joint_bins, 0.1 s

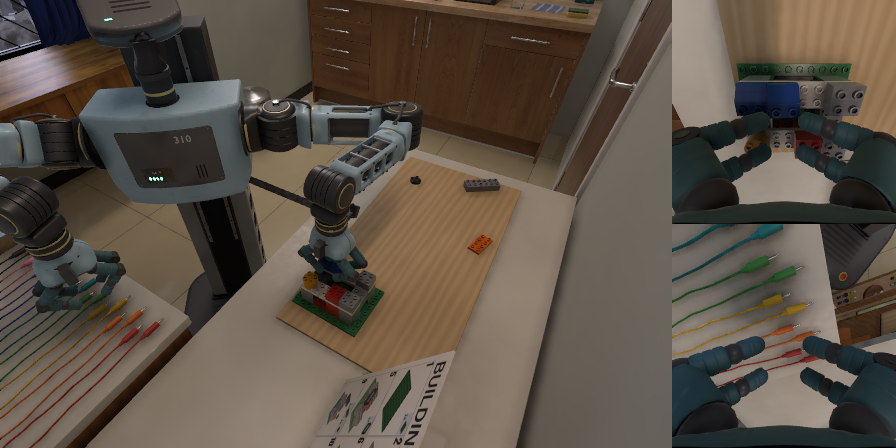R joints 126 43 -113 120 -66 80 129, 385 -132 887, 0 0 -100, -50 86 0, 32, tips 19 -24 109, 19 24 109, -19 24 109, -19 -24 109. L joints 88 85 -80 129 -86 96 92, 362 318 843, 1 0 -100, 67 75 1, 24, tips 19 20 109, 19 -20 109, -19 -20 109, -19 20 109. Torso joints 541. Base. Camera 845 266 1451, -71 9 -69, 14 99 -2

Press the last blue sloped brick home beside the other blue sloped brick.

128 128 128 128 128 128 128 74 128 128 128 128 128 128 128 128 128 128 128 128 127 129 128 129 128 127 128 45 128 127 127 128 131 126 128 131 126 128 125 126 128 128 128 128
